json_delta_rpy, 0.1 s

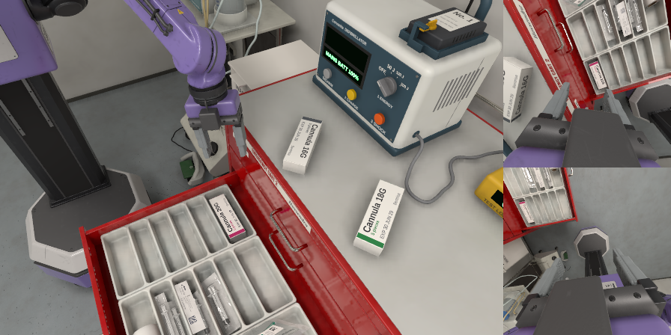R 419 0 1186, 0 0 -100, 0 -100 0, 94. L 582 428 915, 21 5 -98, -54 -83 -16, 65. Camera 1047 257 1436, -58 29 -76, 46 89 -2

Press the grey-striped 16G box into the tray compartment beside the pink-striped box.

{"left": {"position": {"x": 3.3, "y": 20.6, "z": 7.7}, "rotation": {"roll": 0.3, "pitch": -0.5, "yaw": -2.1}}}
